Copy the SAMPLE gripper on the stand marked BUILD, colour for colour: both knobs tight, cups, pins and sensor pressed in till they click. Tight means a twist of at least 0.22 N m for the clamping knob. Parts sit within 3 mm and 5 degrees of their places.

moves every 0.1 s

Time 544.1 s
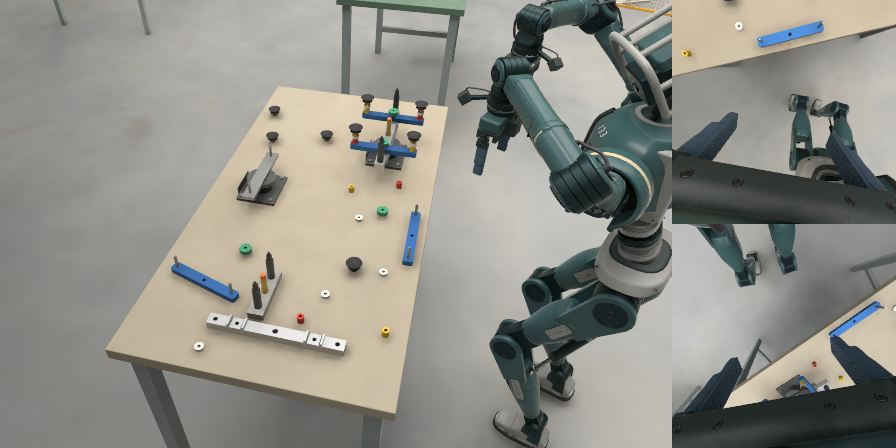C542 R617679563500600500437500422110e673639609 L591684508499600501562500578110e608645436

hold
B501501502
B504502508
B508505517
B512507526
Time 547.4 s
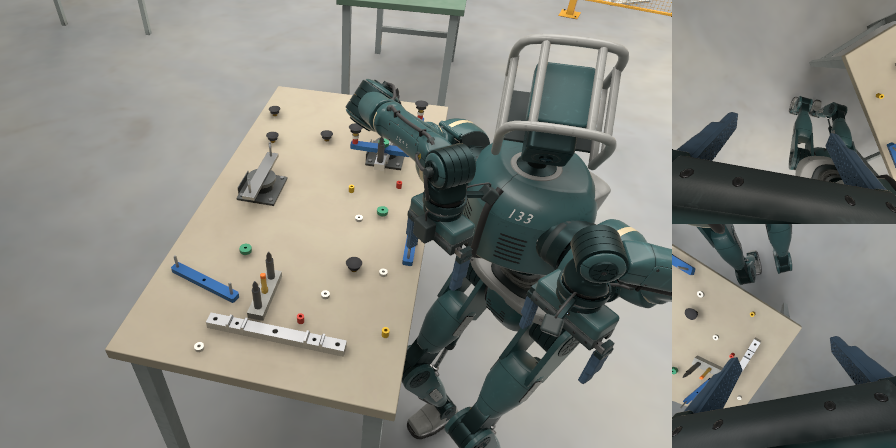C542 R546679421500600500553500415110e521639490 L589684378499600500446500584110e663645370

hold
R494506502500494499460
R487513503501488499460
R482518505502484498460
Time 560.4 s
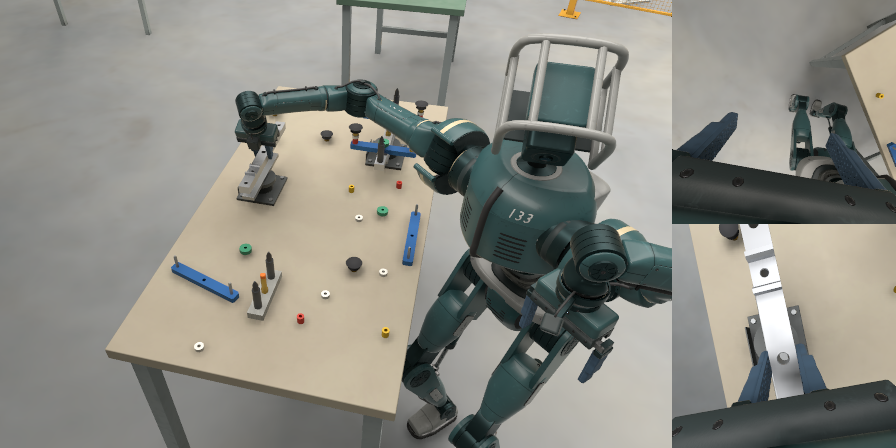C542 R451733581507594533597500477030e521687583 L589684379499600500447500585110e663645370

R516498500
R506498499
hold
hold
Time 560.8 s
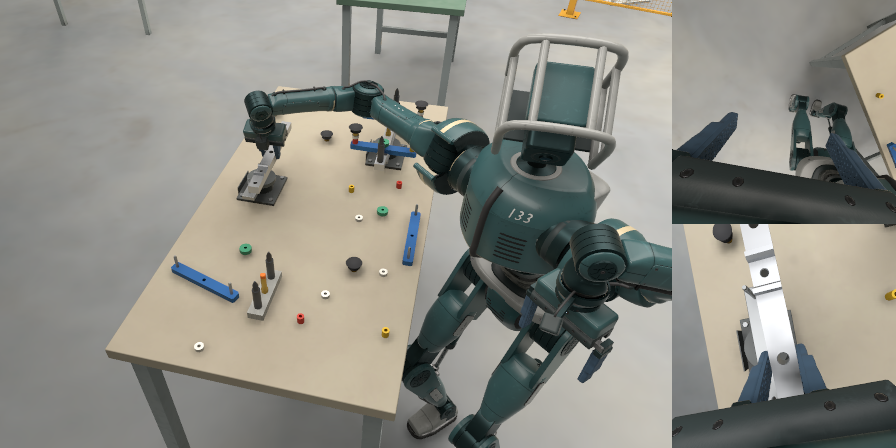C542 R457733582507594533598500479030e524689585 L589684379499600500447500585110e663645370

R489500501500501500500
R479502502500502500500
R477504502501502500500
R482504502501502500500
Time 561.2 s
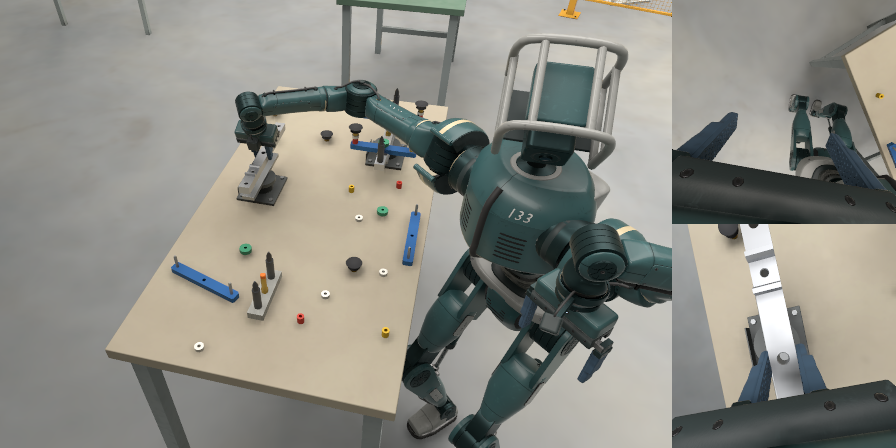C542 R450735582508594533597500476030e519686581 L589684379499600500447500585110e663645370

R488503501
R493502500
R497503500
R499505500
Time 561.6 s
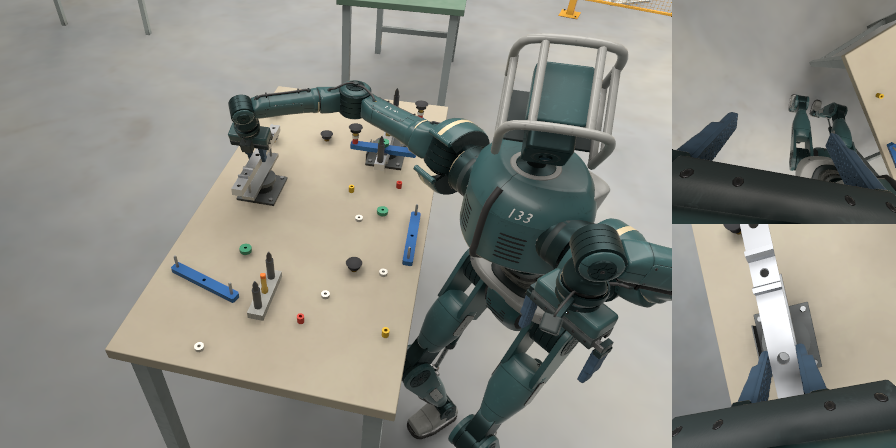C542 R446737583508594533597500475030e516685578 L589684379499600500447500585110e663645370

R500507500
R500507499
R500507499
hold
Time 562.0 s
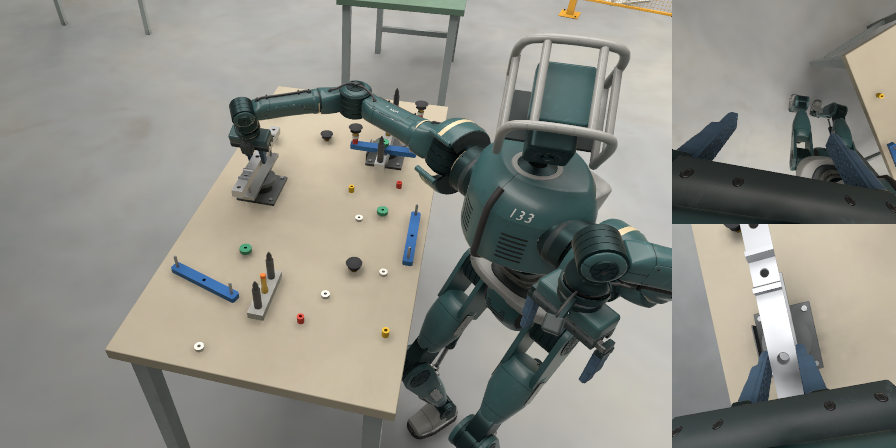C542 R446738583507594533597501475030e515685578 L589684378499600500447500585110e663645370

hold
R501495500
R503485499
R510482499
R519486497500498500500
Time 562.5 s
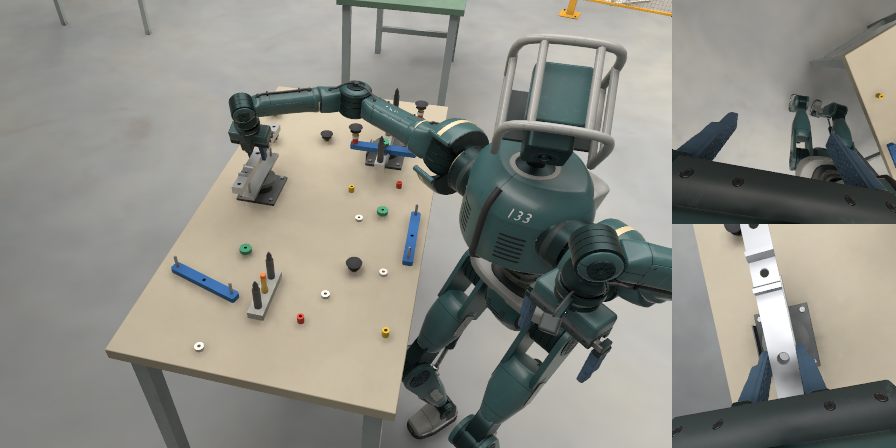C542 R448734583508594533597500476030e517686579 L589684379499600500447500585110e663645370

R524493497500497500500
R524497497500497500500
R516499498
hold
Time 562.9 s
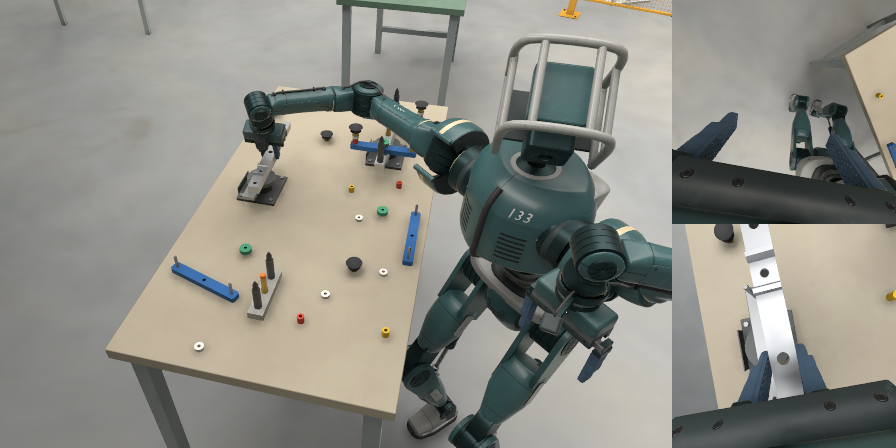C542 R457733582507594533598500479030e524689585 L589684379499600500447500585110e663645370

hold
hold
R490500504500501500500
R480502508500503500500
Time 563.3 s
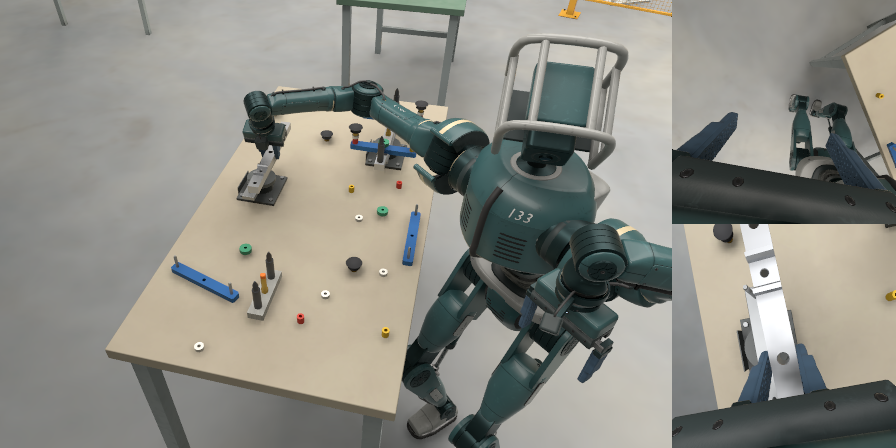C542 R457733582507594533598500479030e523688584 L589684379499600500447500585110e663645370

R478503508
R482503506501502500500
R489502504
R494503503
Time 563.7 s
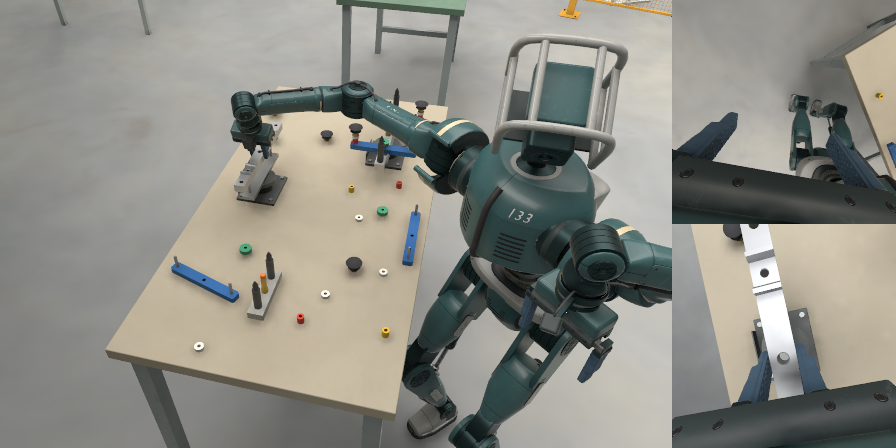C542 R448735585509594533597500475030e517686579 L589684379499600500447500585110e663645370

R497504501
R499505500500501500500
R500507499
R501507500
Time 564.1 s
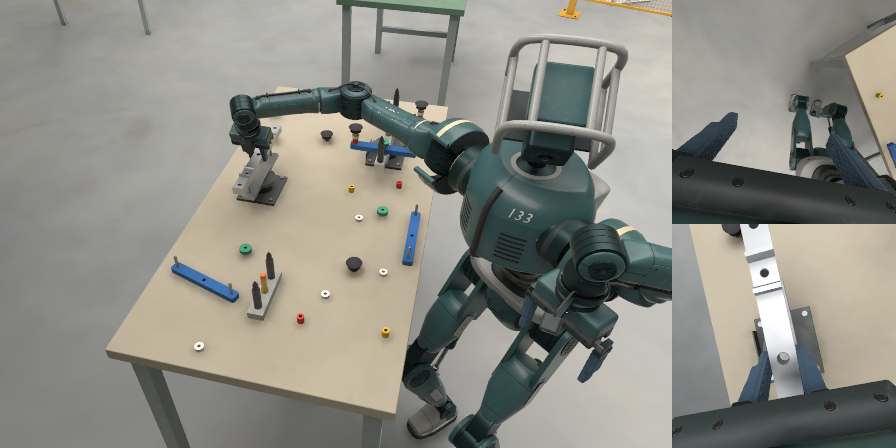C542 R447738586509594533597500474030e516686578 L589684379499600500447500585110e663645370

R501506500
hold
hold
R501494500
R503485499
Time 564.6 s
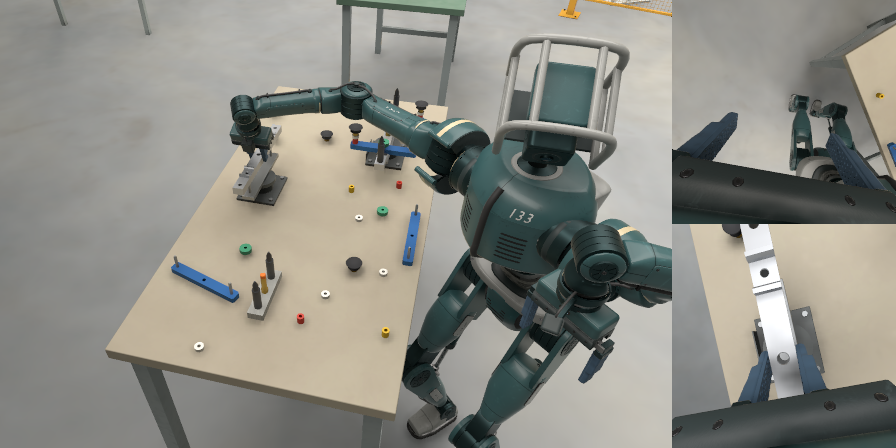C542 R447738586509594533597500475030e516686579 L589684379499600500447500585110e663645370

R509482496500499500500
R518487492500497500500
R523493490500497500500
R523497490500498500500
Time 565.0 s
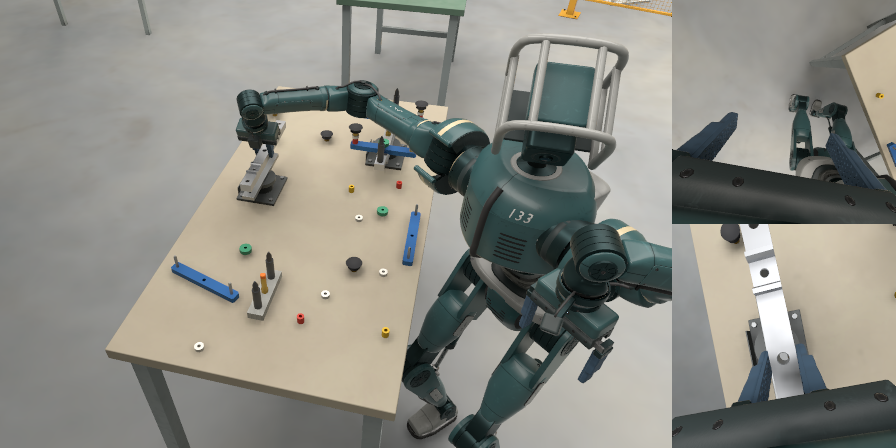C542 R453733583507594533597500478030e521687583 L589684379499600500447500585110e663645370

R515498494500498500500
R506498498500499500500
R500498499
hold
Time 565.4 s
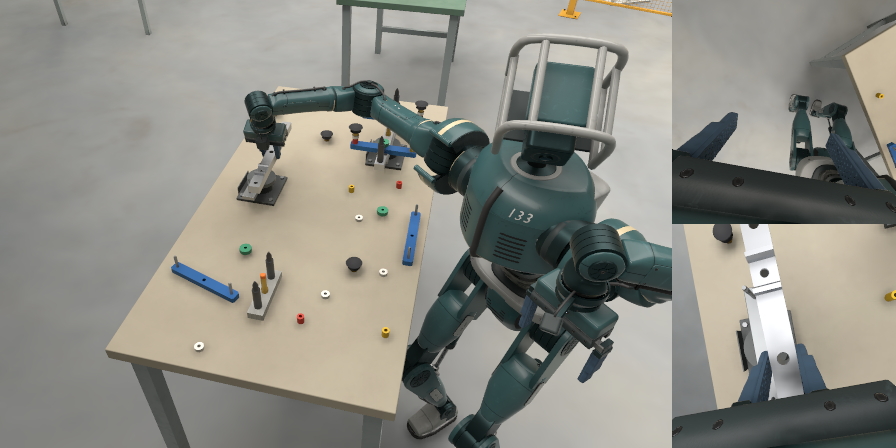C542 R457733582507594533598500479030e524689585 L589684379499600500447500585110e663645370

R498498500
R490500504500501500500
R481502508500502500500
R479504509501502500500
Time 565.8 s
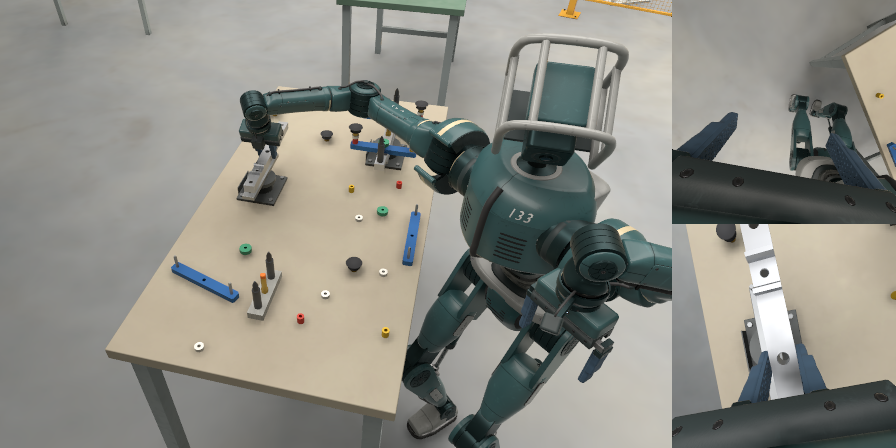C542 R453734583508594533597500478030e521687583 L589684379499600500447500585110e663645370

R483504507501502500500
R489504504
R493504502
hold
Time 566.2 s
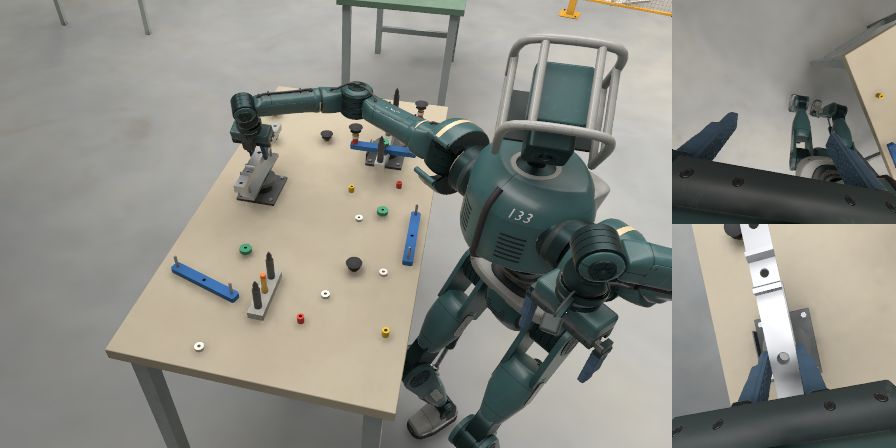C542 R447737586508594533597500476030e517686579 L589684379499600500447500585110e663645370

R499499500
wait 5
R501497500
hold
hold
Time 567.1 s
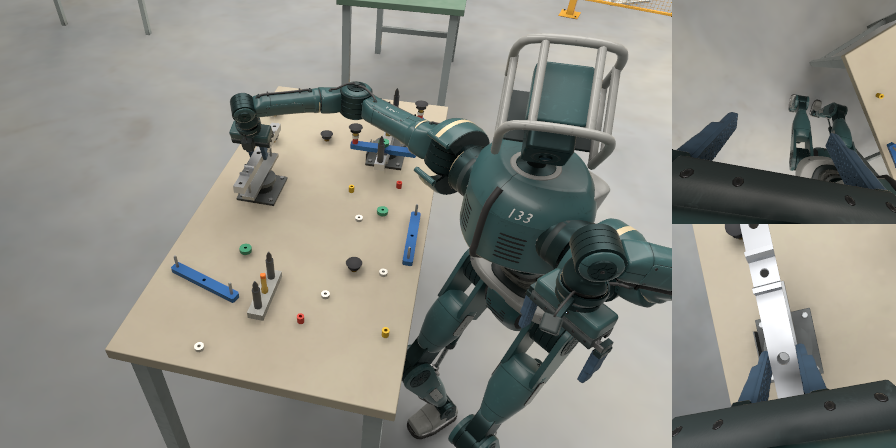C542 R447737586508594533597500476030e517686579 L589684379499600500447500585110e663645370

hold
R500500499
R500503499
R500505499
R501505500
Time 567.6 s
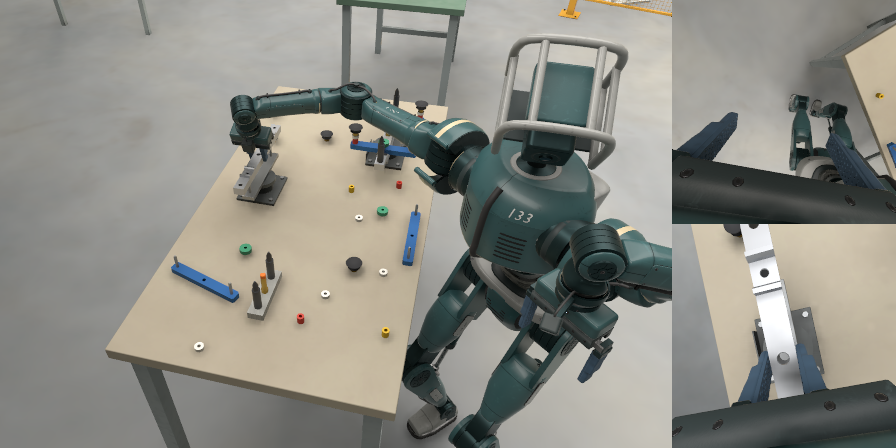C542 R447738586508594533597500476030e516687579 L589684379499600500447500585110e663645370

R501503499
hold
hold
hold
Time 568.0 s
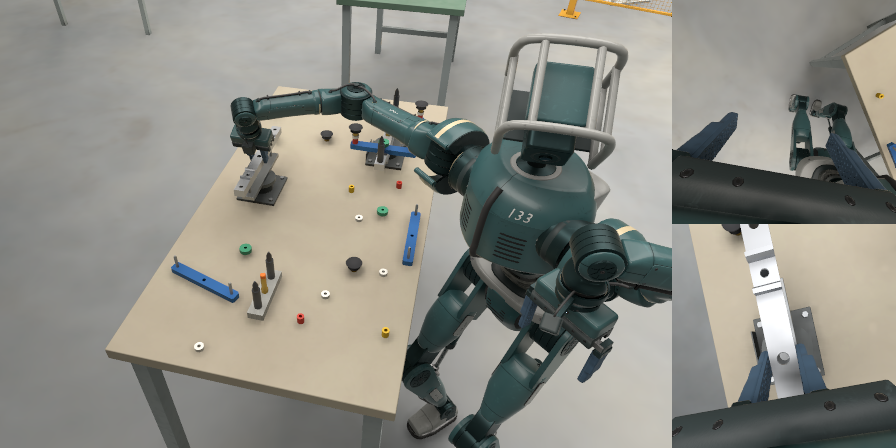C542 R447740586508594533597500476030e517687579 L589684379499600500447500585110e663645370

R500505499
R500512499
R500516499
R500516499
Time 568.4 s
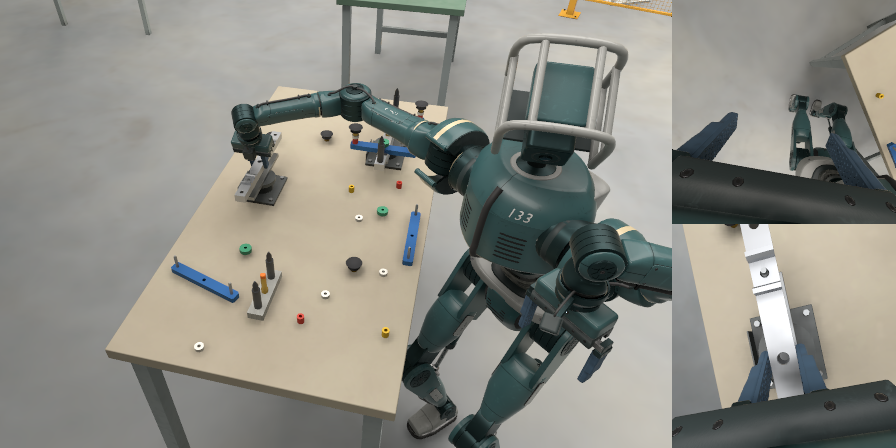C542 R447746586508594533597500476030e516688579 L589684379499600500447500585110e663645370

R500515499
R500514499
R500508499
hold
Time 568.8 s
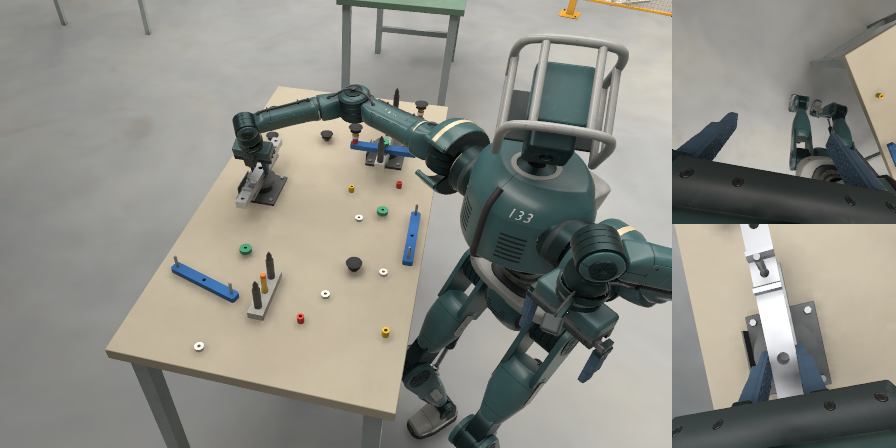C542 R447750586508594534597500476029e516688578 L589684379499600500447500585110e663645370

hold
R500501499499500500524
hold
hold
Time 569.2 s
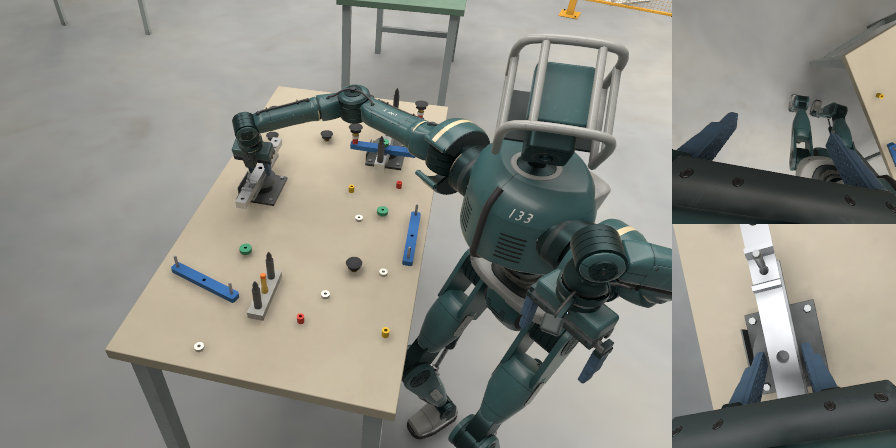C542 R447751586508594533597500476048e516688578 L589684378499600500447500585110e663645370

hold
R501500501
hold
R500498500
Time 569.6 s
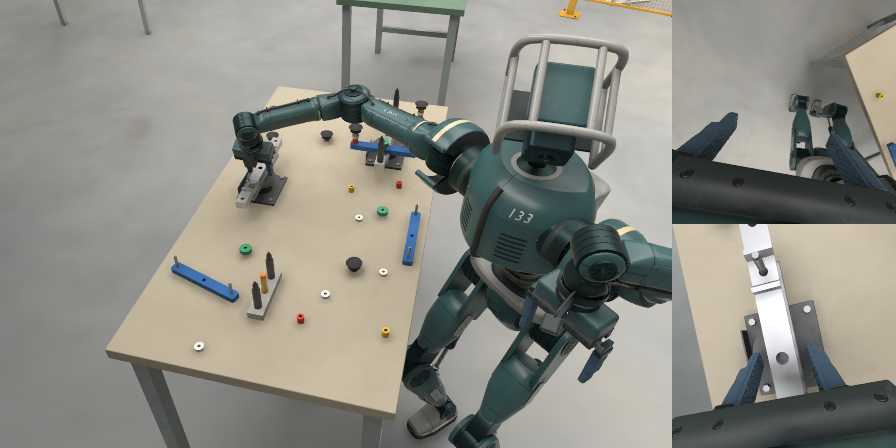C542 R447751586508594533597500476054e516689578 L589684379499600500447500585110e663645370

R499485498500499500500
R499470494500498500500
R497465482500494500500
R494469470500489500500
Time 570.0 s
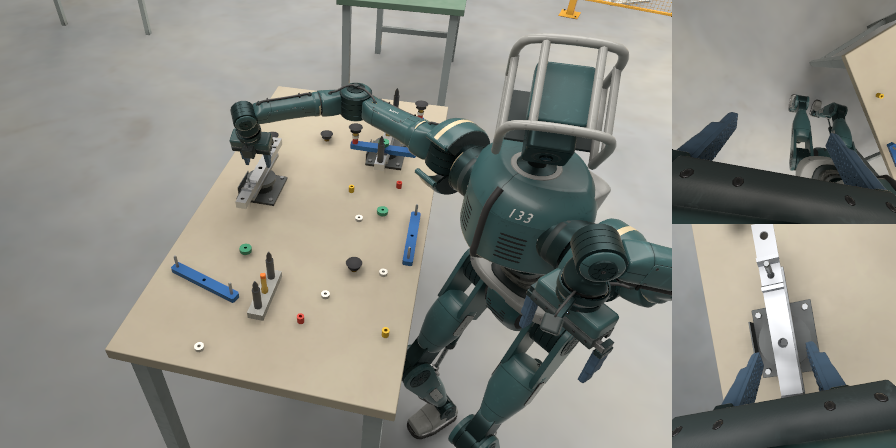C542 R446739581506594533598500482054e516687579 L589684379499600500447500585110e663645370

R491474459501485500500
R490479452501483500500e490490488
R490491448500482499500
R490502448500481499500
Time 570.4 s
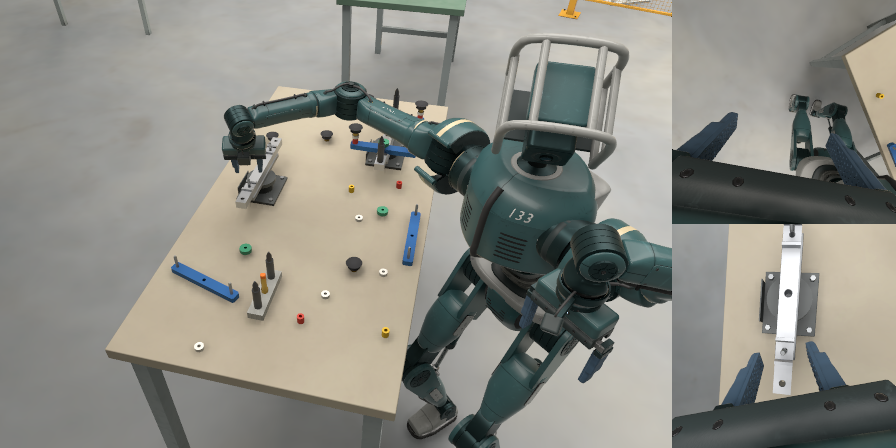C542 R442732563498594534600500504054e512684574 L589684378499600500447500585110e663645370

R490512448500481500500
R490515447500481500500
R490517447499482500500
R490517447499481500500
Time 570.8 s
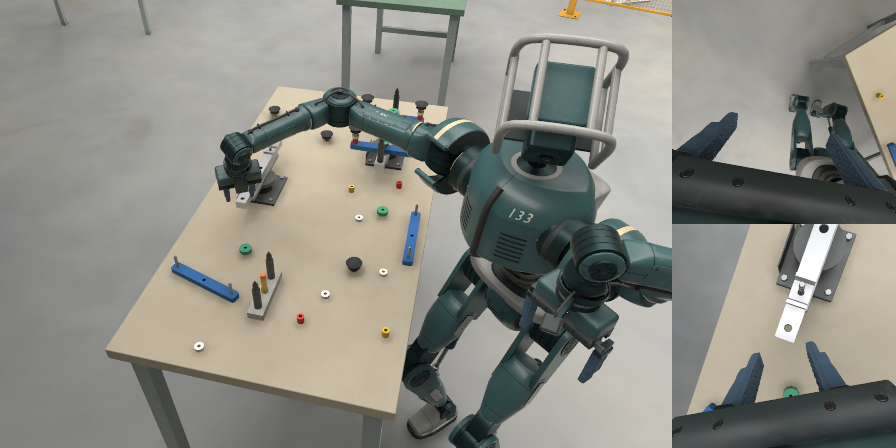C542 R438739538488594532594500534054e505684565 L589684379499600500447500585110e663645370

R490517448500481500500e484498473
R490517448500481500500
R490516447499482500500
R491517447499482500500
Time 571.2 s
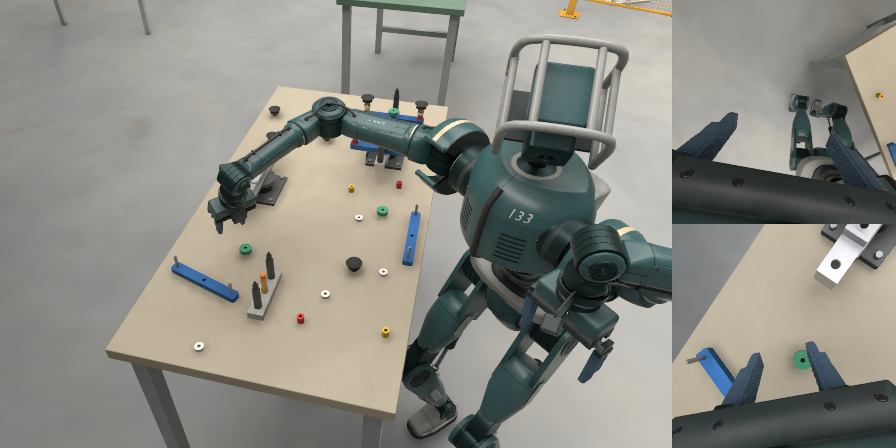C542 R433746516480594528581500558054e499684553 L589684379499600500447500585110e663645370

R490517447500481500500
R490517447500481500500
R490517447500481500500
R491516449500482501500
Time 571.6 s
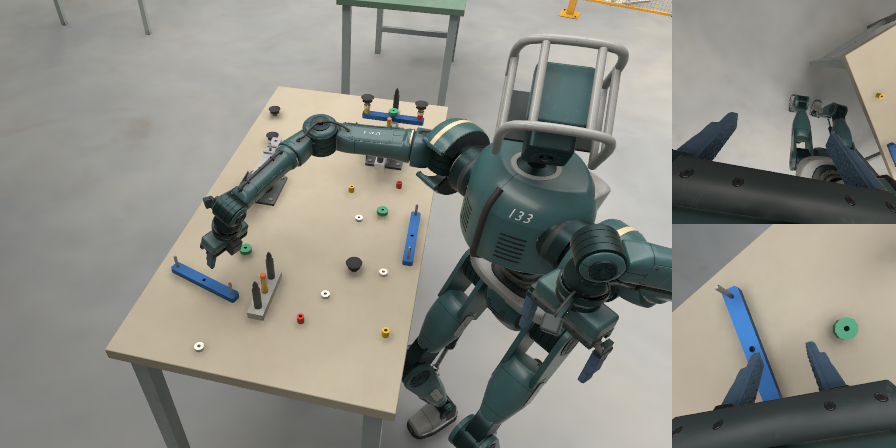C542 R429753493474594522562499579054e494687537 L589684379499600500447500585110e663645370

R492513456499485501500e496505467
R494510467499488500500
R497505482500493500500
hold
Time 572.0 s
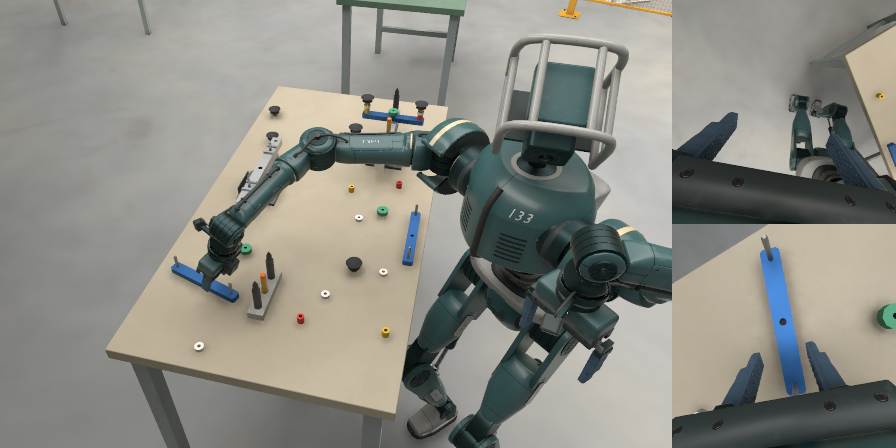C542 R427757482471594517550500587054e492689526 L589684378499600500447500585110e663645370

hold
hold
hold
hold
R497510504500501500500
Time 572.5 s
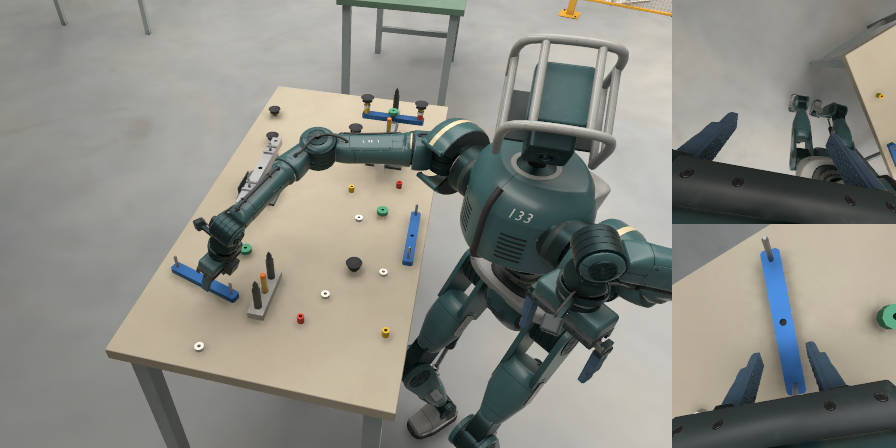C542 R427757482471594517550500587054e492689526 L589684379499600500447500585110e663645370

R495519508499502500500
R496523506500502500500
R498519503
R500512500
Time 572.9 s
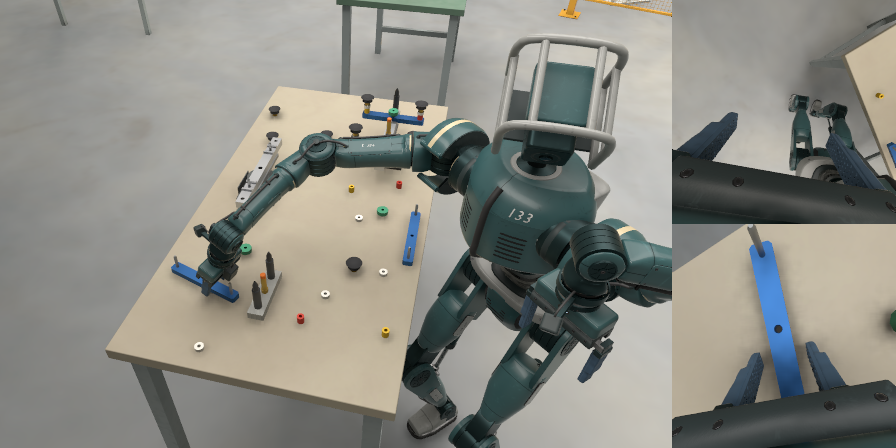C542 R425765484471594518552500585054e492694525 L589684379499600500447500585110e663645370

hold
hold
hold
R500500500500500500460
R500500500500500500460
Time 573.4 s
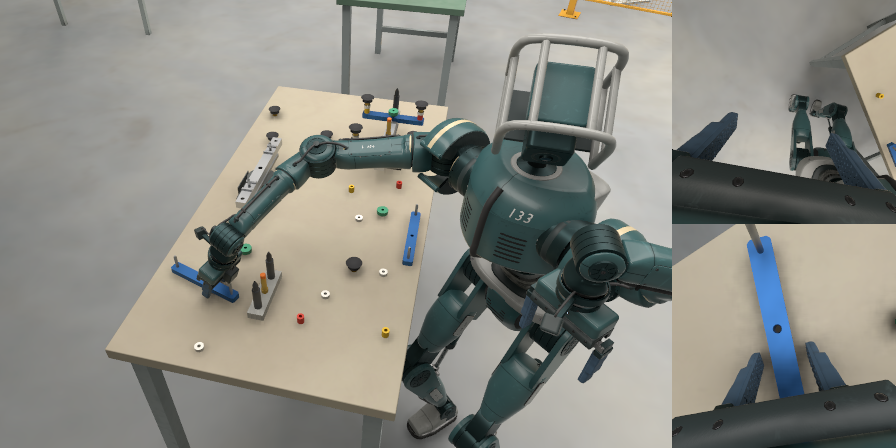C542 R425766484471594518552500585053e492694525 L589684379499600500447500585110e663645370

R500500500500500500460
R500500500500500500460
hold
hold
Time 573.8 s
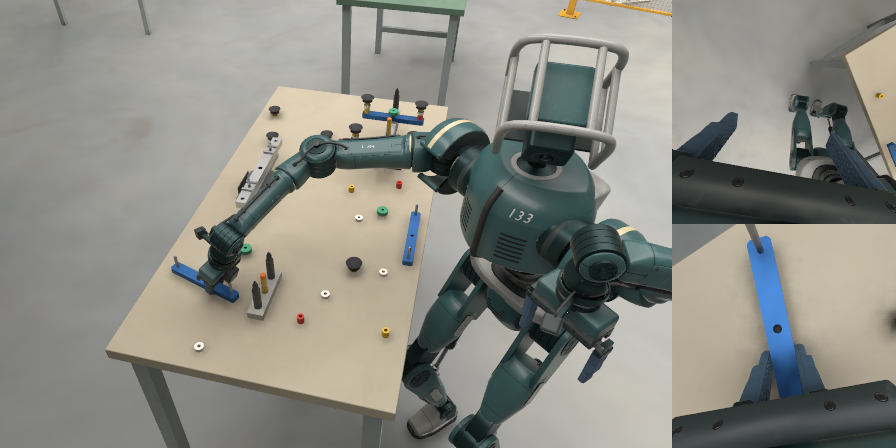C542 R425766484471594518552500585028e492694525 L589684379499600500447500585110e663645370

R501494503
R503482509499499500500
R505473520499498501500
R509472533500497501500
